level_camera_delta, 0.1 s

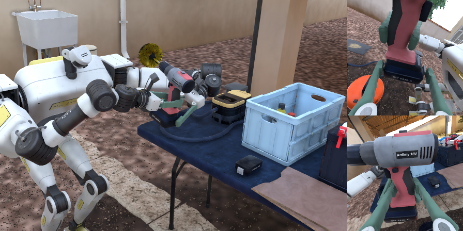R 23 514 1311, 70 25 67, 65 17 -74, 43. L -1 590 1353, -76 30 -58, -65 -25 72, 124. Camera 849, 2 40 91, 100 -4 0

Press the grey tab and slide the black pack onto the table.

R499497500501500501490 L499499501500500500501
